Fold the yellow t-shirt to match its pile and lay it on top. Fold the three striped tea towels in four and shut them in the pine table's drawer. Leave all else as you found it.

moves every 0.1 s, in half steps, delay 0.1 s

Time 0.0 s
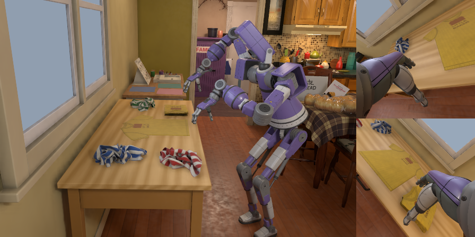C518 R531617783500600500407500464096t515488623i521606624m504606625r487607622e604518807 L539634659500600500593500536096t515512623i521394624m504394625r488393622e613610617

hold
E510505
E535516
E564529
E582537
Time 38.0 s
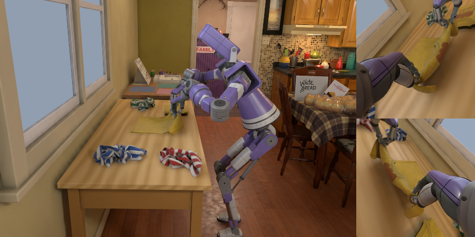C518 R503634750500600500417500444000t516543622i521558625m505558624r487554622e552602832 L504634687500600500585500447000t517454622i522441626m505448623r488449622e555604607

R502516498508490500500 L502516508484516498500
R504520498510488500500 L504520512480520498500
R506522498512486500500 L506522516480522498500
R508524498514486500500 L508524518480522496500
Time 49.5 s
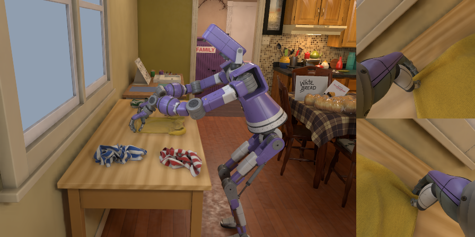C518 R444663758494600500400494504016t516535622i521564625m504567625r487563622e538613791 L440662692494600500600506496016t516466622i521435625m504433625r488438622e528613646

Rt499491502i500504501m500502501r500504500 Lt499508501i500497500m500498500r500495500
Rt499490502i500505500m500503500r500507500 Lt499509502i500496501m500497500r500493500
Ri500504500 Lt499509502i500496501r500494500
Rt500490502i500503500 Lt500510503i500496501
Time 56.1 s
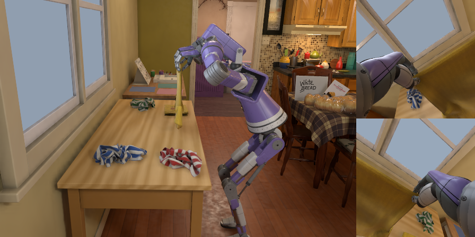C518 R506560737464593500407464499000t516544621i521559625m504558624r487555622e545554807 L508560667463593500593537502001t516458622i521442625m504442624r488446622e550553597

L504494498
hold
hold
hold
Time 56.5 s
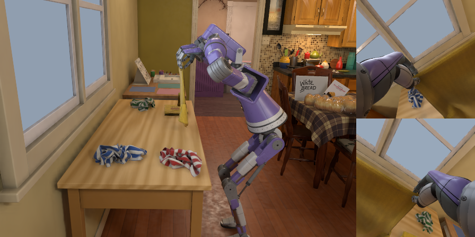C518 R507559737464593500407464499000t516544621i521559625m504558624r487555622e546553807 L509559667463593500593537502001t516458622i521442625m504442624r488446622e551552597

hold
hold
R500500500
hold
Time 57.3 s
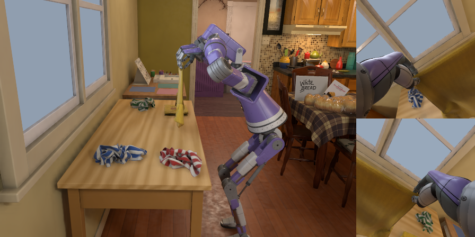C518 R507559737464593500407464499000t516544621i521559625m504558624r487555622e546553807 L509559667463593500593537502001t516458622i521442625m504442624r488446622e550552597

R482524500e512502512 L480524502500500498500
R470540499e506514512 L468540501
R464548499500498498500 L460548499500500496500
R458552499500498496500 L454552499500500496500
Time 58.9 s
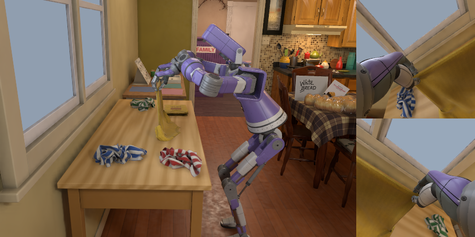C518 R470593736473596499404473498000t516544621i521559625m504558624r487555622e537573804 L471593667473596499596527501001t516458622i521442625m504442624r488446622e540572601

R448548499 L446548499
R450546499 L450546499500500502500e490518510
R450548499500500502500 L450548499500500504500
R450546499500500504500 L450546499
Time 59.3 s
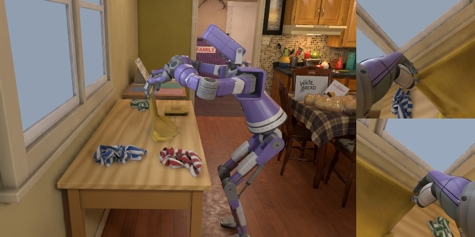C518 R459603736473596499404473498000t516544621i521559625m504558624r487555622e534578800 L460603666473596499596527501001t516458622i521442625m504442624r488446622e537577604

R450548499 L450550499500500504500
R448548499500500504500e488518484 L450548499
R450548499 L450548499
R452548499500500504500 L452548499500500502500
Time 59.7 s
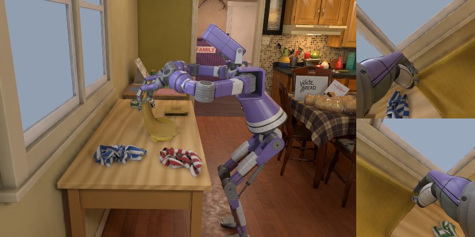C518 R449613736472596500404472498000t516544621i521559625m504558624r487555622e531582796 L450613666472596499596528501001t516458622i521442625m504442624r488446622e534582608

R452550499 L452550499500500504500
R452552499500500504500 L452552499e486524526
R452550499 L452550497500500504500e486518526
R454552499500500504500 L454552499500500504500
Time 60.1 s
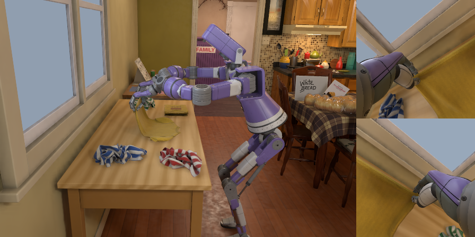C518 R439623735470595500405470498000t516544621i521559625m504558624r487555622e528587791 L440624666471596499596529501001t516458622i521442625m504442624r488446622e531587613

R454554499500500506500 L454554499500500506500
R456554499500500506500 L456554499502500508500
R458556499500500506500 L458556499500500508500
R458554499500500508500e491526466 L460556499500500508500
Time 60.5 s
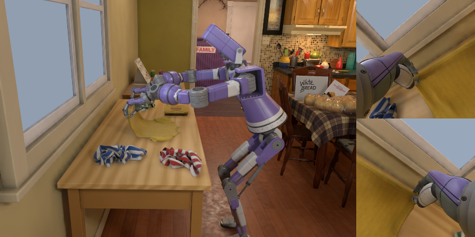C518 R429634735467594500406467498000t516544621i521559625m504558624r487555622e526593784 L430635666467594500594533501001t516458622i521442625m504442624r488446622e528593620

R460558499498502508500e491526462 L458556499500500508500
R460556499498502508500 L460556497500500508500
R460558497500500508500 L460556499500500508500
R460558499500500508500 L462558499500500508500
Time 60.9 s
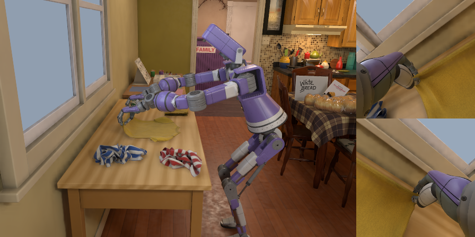C518 R420646735462593499407462498000t516544621i521559625m504558624r487555622e524599775 L422646666462593499593538501001t516458622i521442625m504442624r488446622e526599629

R462556499500500508500 L462556499500500508500
R470548499500500506500 L470548499
R478534500500500506500 L478534500500498504500
R490518500 L490518500
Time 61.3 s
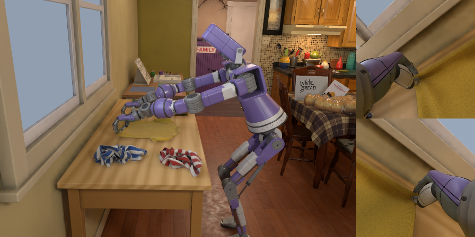C518 R413657735459591499409459498000t516544621i521559625m504558624r487555622e522604763 L415657666459591499591541501001t516458622i521442625m504442624r488446622e524604641

L496506500500500502500
hold
hold
hold
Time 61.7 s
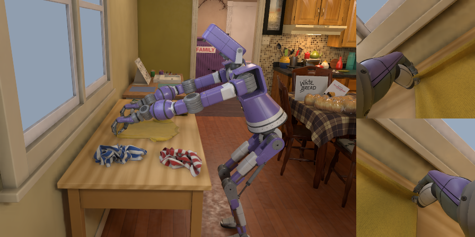C518 R413658735457590499410457498000t516544621i521559625m504558624r487555622e522605762 L414658666458591499591542501001t516458622i521442625m504442624r488446622e524605643

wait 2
R498500500
R496502500 L498502500
R496502500t500504499i500495498m501499500r500501500 L496502500t500494498i500507498m500502500r500498500
R496502500t499495502i501500500m500503501r500505500 L494502500t499503501i500501500m500499501r500494500
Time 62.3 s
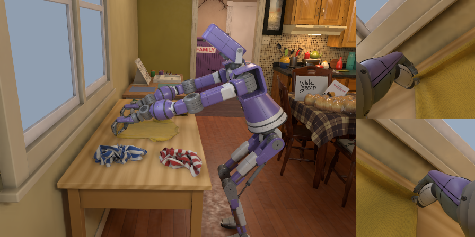C518 R412658735457590499410457498000t516544621i521559625m504558624r487555622e522605761 L414658666458591499591542501001t516458622i521442625m504442624r488446622e524605643

R494502502t499488503i500504501m500505502r500508500 Lt499511502i500495500m500496501r500491500
R494502500t499488503 L496502500t499510502i500496500m500497500r500494500
Rt500486502i500508501m500507501r500508500 Lt499514501i500491500m500493500r500492500
R498500500t500496500i500501500m500501500r500502500 L496500500t500504500i500498500m500498500r500498500
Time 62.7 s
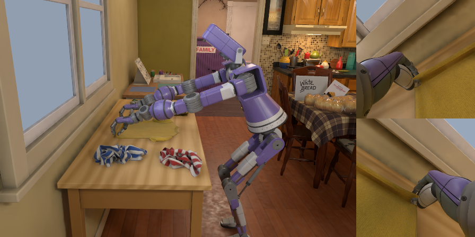C518 R411659735457590499410457498014t515533624i521562625m504562626r487562622e522604758 L412659665458591499591542501014t515467624i521438625m504438625r488438622e524604646

R498494502t500494500i500505500m500505500r500506500 L498494500t500506500i500494500m500494500r500494500
R498486500t500500499i500500499m500500499r500501500 L498486502t500501500i500498500m500498500r500498500
R500474498t500494500i500506500m500506500r500506500 L500474500t500507500i500493500m500492500r500492500
R500464500t500499500i500501500m500501500r500501500 L500464500t500502500i500498500m500498500r500498500
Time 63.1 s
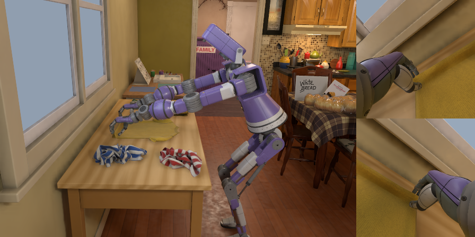C518 R411657735457590499410457498023t515528624i521566625m504566625r487567622e522603760 L412657666458591499591542501025t515473624i521433625m504433625r488433622e524603644

R502458500500498498500t500493500i500507500m500507500r500506500 L502458498500502498500t500507500i500493500m500493500r500493500e497472468
R502458500500498494500t500492500i500508500m500508500r500507500 L504456500500508496500t500507500i500494500m500494500r500494500
R510452500502494490500 L514446500498516490500t500506500
R520448502502490486500e497458544 L528442505496524486500
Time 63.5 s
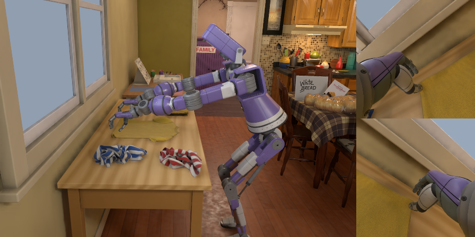C518 R411649735460591499409459497039t515520624i521574625m504574625r487574622e521598765 L413648666459591500591541498040t515481624i521426625m504425625r488425622e523597637

R532444505502488484500e501450556 L546438509496528484500
R542450503502490482500 L562444513496528482500
R548458503502490480500 L574450513498528482500
R548464503500488482500 L578458513498528482500
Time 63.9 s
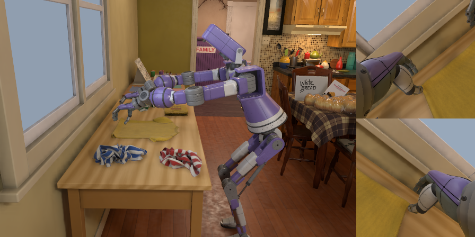C518 R417639735469595498406468490044t515518624i521576625m504576626r487576622e521591774 L421638667469595504593532482043t515482624i521424625m504424625r488423622e525590626

R546470503500488482500 L580468515496528482500
R542480503502490482500 L576476517496528484500e523472456
R538486501502490486500 L570484515496530486500e519478464
R534492501502490492500t500501500i500499500m500499500 L566490513496532490500t500501500i500499500e521486466
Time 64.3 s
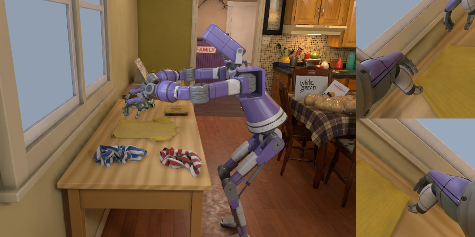C518 R427633736481598497403481483044t515518624i521576625m504576626r487576622e523586782 L438631671481598506591520463043t515482624i521424625m504424625r488423622e530584615

R532496501500490494500 L566496515496532494500e521494468
R530494501500492496500r500499500 L566496515496532496500
R530496499500492496500 L566498515496532494500
R530496499502492496500t500501500 L566496515496532494500m500499500r500499500
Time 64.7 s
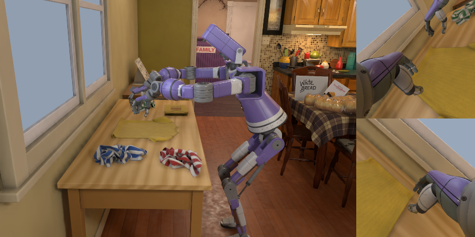C518 R435632736486599497404485476042t515518624i521575625m504575625r487576622e526585788 L453630674487599507579514441044t515483624i521423625m504424625r488423622e535582607

R530496499502490496500i500499500m500499500 L566496517496532496500
R530496501502492496500r500499500 L566498517494532496500
R528496499500492494500 L568498517494532496500
R526496496500492494500 L568498517496532494500e512492486
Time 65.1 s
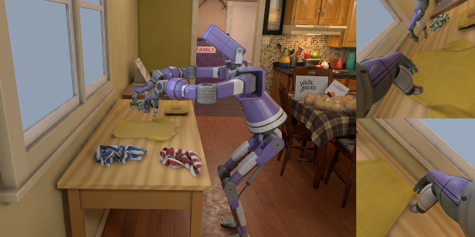C518 R441631736488599497405488470041t515519624i521575625m504575625r487575622e528584791 L465629677491599506566511426045t515483624i521423625m504423625r488423622e538582603

R526498496500490496500 L568498517496532494500
R526498496502490496500r500499500 L570496519496532496500
R526500496502492496500t500501500i500499500m500499500 L572500519494532496500
R524498494500492496500t500501500i501500500 L570500517494530496500t500501500i500499500r500499500
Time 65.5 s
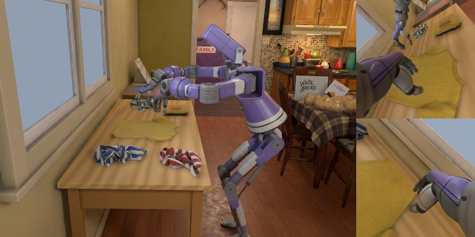C518 R446631735491600497407491464040t515519624i521574625m504574625r487575622e530584794 L480628680495600504548506412045t515483624i521423625m504423625r488423622e541581600

R522498496500492496500t500505500i500497500m500498500 L572500519496532494500
R520500496502492496500t500501500i500499500m500499500 L566498519496530494500
R516500496502492496500 L558500517496526496500e498494502
R512500496e502492504 L540500513498518498500
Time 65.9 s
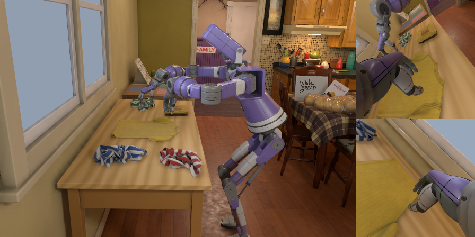C518 R452630734494600498409494458036t515522624i521572625m504573625r487574622e531583796 L496628685499600501525501403046t515484624i521423625m504423625r488422622e542581599

R506500498500498498500 L522500506498510498500
hold
hold
hold
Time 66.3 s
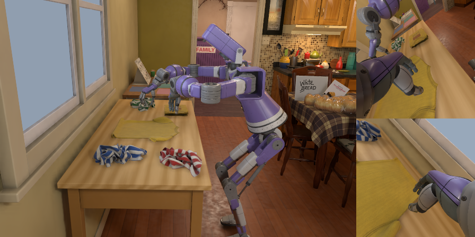C518 R453630734495600498410495456037t515521624i521573625m504573625r487574622e531582797 L500628686500600500519500402046t515484624i521423625m504423625r488422622e542580599

hold
hold
B503499504
B510498516
B521497534
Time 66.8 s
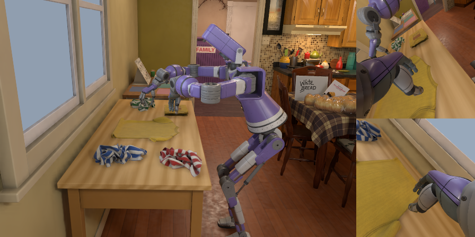C518 R452630733495600498410495456037t515521624i521573625m504573625r487574622e528582796 L500628685499600500520500402046t515484624i521423625m504423625r488422622e542580598

B532496551
B540496563
B544496569
B544496569
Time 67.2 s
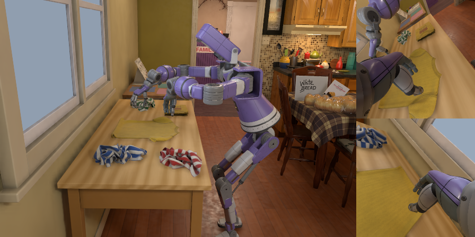C518 R438630713496600497417495445037t515521624i521573625m504573625r487574622e508582786 L492628672499600500532500405046t515484624i521423625m504423625r488422622e544580592

B541495566
B534496555
B524497538
B513498521
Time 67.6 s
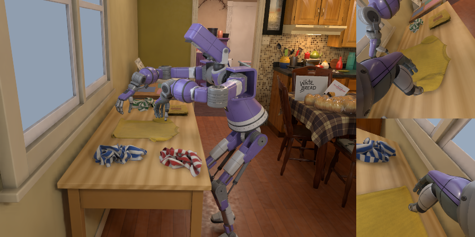C518 R421631679497600497429496430037t515521624i521573625m504573625r487574622e474582763 L481629649500600500550500413046t515484624i521423625m504423625r488422622e550580580

hold
hold
hold
hold
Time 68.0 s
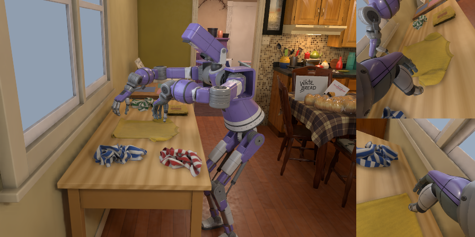C518 R421630676496600497431495428037t515521624i521573625m504573625r487574622e473582762 L481628647500600500552500414046t515484624i521423625m504423625r488422622e550580580

hold
R500500500
hold
hold
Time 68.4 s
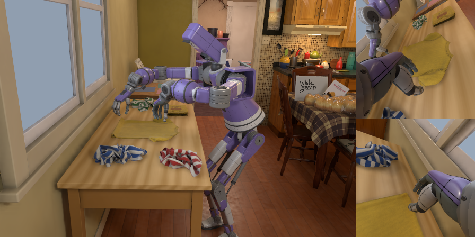C518 R421630675496600497431495428037t515521624i521573625m504573625r487574622e473582762 L481628647500600500552500414046t515484624i521423625m504423625r488422622e550580580

hold
R493510491500494500500r500499500 L500510504500504500500
R484522481500488500500r500498500 L501520509500510500500t500499500r500501500
R477538472500480500500t500505500i500498500m500498500 L499536514500516500500i500501500
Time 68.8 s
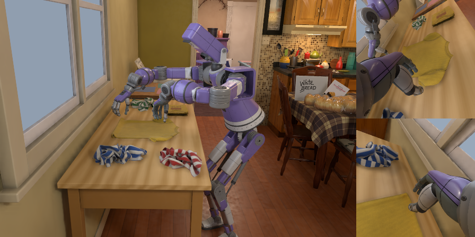C518 R420632674497600497432495426037t515521624i521573625m504573625r487573622e472583761 L481629647500600500550500413046t515484624i521423625m504423625r488422622e550581580

R472550468500474500500t500502500 L500548517500522500500m500501500
R474560468498472499500t500505499i500497499 L499560519501524498500t501496500i500502500r500501500
R480564473497472501500t499500500i500499500m500499500r500499500 L502564518501524498500t500499500i500501500
R486572480499478502500t500499500 L502572516500518500500
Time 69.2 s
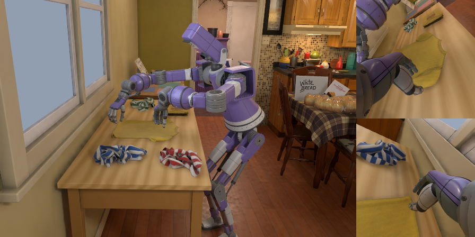C518 R414644667498600495449495414031t515525624i521570625m504571625r487572622e471591749 L481641651500600500534500406042t515481624i521424625m504424625r488423622e545588583

R491572484499486502500t500499501i500500501m500499500r500499500 L503574514499512502500e489532513
R495564490500490500500 L503568510500508500500t500501500e492526510
R498544495 L502546507500506500500
R501526498 L500526504
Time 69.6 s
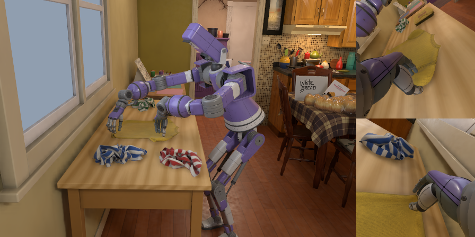C518 R413655665498600495456495411032t515524625i521570626m504570625r488571622e472597744 L482654653500600500528500404043t515482624i521424625m504424625r488423622e543593585

R500508500
L500500500
hold
R500502500 L500502500502500501500
R500510500 L500514500506500502500
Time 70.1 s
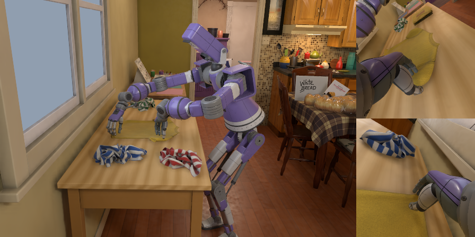C518 R413658665498600495456495411031t515524625i521570626m504570625r488571622e473599743 L482656654500600500527500404043t515482624i521424625m504424625r488423622e543595586

R500520500 L501526498509500504500
R499526497 L501534498512500502500
R499526497 L501532498510500502500
R500520500 L500524500506500502500
